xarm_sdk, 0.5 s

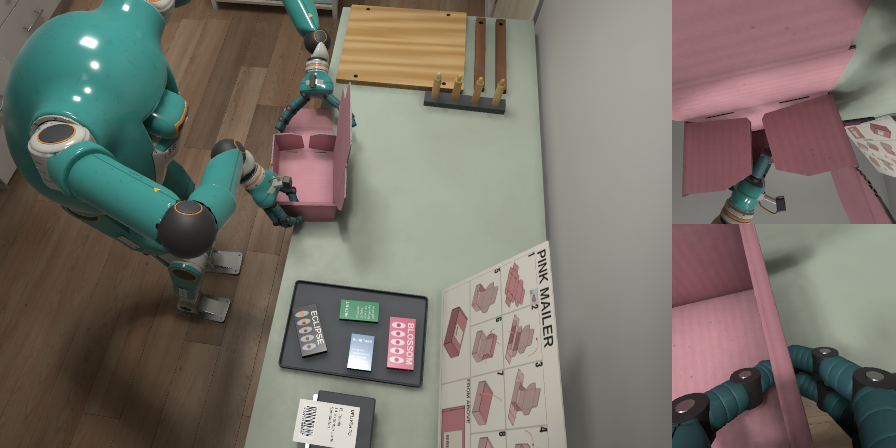R 461 -122 28, 56 -4 -83, -5 -100 2, 5, tips 0 -12 144, 12 9 145, -12 12 146. L 464 129 49, 11 -88 -47, 98 2 18, 126, tips 0 98 128, 12 -99 131, -12 -99 131. Base. Camera 692 -752 1095, -11 50 -86, 99 16 -3
right.set_servo_cartesian([460.7, -122.4, 27.7, 178.7, -33.9, -2.3])
right.set_gripper_position(35)
right.move_thumb(0.0, -11.8, 144.4)
right.move_index(11.5, 8.6, 145.5)
right.move_middle(-11.5, 12.2, 145.9)
left.set_servo_cartesian([464.3, 129.0, 49.1, 158.9, 60.1, 72.8])
left.set_gripper_position(850)
left.move_thumb(0.0, 98.5, 128.2)
left.move_index(11.5, -99.0, 131.0)
left.move_middle(-11.5, -98.6, 131.1)
base.move(0.0, 0.0, 0.0)

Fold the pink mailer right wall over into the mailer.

right.set_servo_cartesian([458.7, -122.3, 29.7, 178.8, -33.9, -2.4])
right.set_gripper_position(0)
right.move_thumb(0.0, -3.7, 140.6)
right.move_index(11.5, 1.5, 142.5)
right.move_middle(-11.5, 4.6, 143.1)
left.move_thumb(0.0, 98.6, 128.1)
left.move_index(11.5, -99.3, 130.8)
left.move_middle(-11.5, -98.9, 130.9)
base.move(0.2, 0.0, 0.0)
